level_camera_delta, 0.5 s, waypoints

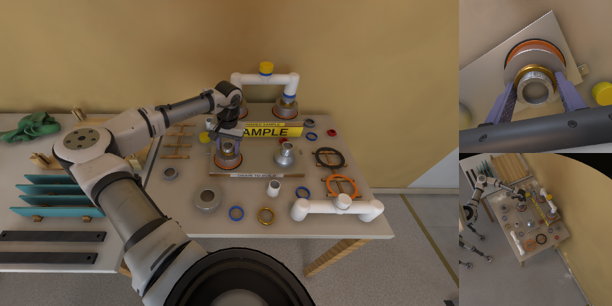R -6 536 496, 0 100 0, -95 0 30, 56. Base. Camera 1422, 0 75 66, 100 0 0

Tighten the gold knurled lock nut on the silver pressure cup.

R499499500500640500495 B500500500
